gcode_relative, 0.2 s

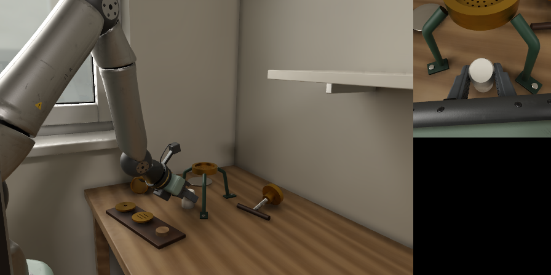R 299 -490 34, 20 -75 -63, -97 -26 0, 34. Base. Camera -499 -80 411, 84 -49 -22, -50 -86 2

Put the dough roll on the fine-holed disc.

G91 G1 X-1.9 Y8.3 Z16.7 A0.1 B0.1 C0.5 S33.5
